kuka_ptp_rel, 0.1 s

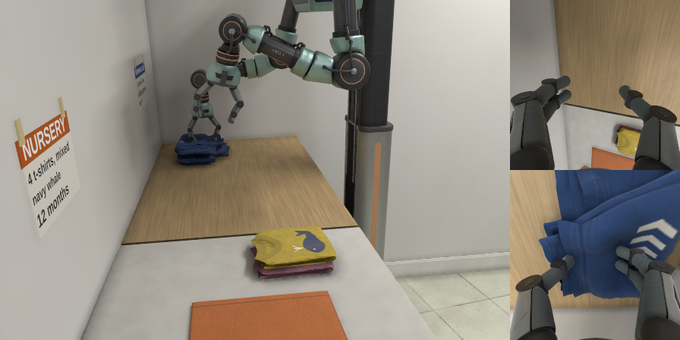R joints 8 3 74 3 -81 -2, 453 -263 67, 0 0 -100, 100 2 0, 60, tips 0 -39 145, 12 38 147, -12 38 147. L joints -10 6 128 13 -102 5, 397 220 264, 26 -14 -96, -97 1 -26, 71, tips 0 45 146, 12 -43 146, -12 -44 147. Torso joints 941. Base. Camera 383 1406 518, -7 -94 -33, -100 9 -4

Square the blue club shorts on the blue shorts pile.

R: PTP_REL {A1 -0.12, A2 0.08, A3 0.57, A4 0.08, A5 -0.45, A6 0.01}
R: GRIP(60.2)
L: GRIP(71.5)
